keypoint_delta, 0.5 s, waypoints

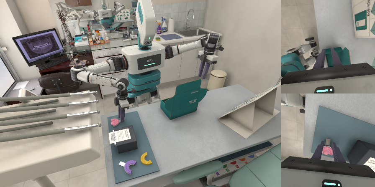R -162 705 720, -15 99 -6, 40 0 -92, 37. L 409 525 929, -9 100 -2, 37 1 -93, 26. Base. Camera 742, -3 58 82, 100 4 0

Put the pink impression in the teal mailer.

R500518501508500478490500519 L500500500 B500500500
